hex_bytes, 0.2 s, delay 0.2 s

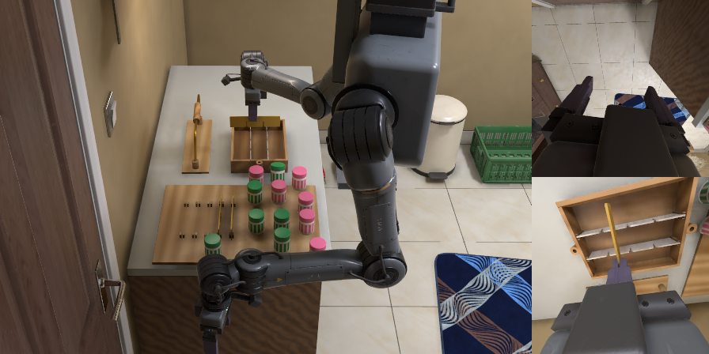R -36 1278 1951, 0 100 -1, 2 -1 -100, 2. L -103 1281 1028, 0 100 0, 21 0 98, 94. Base. Camera 2253, 0 62 79, 100 -1 0

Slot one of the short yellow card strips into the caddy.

8177C1853800800800FEA800800800800800800000800800800
